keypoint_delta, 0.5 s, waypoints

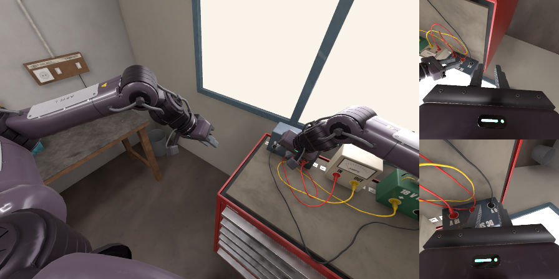R 286 470 433, -6 85 52, -82 -34 45, 34. L 4 388 393, 53 81 24, -77 35 53, 24. Base. Camera 587, 0 69 73, 100 0 0

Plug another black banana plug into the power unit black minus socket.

R512463434486492518478492500 L501500500499499499499500499 B500500500
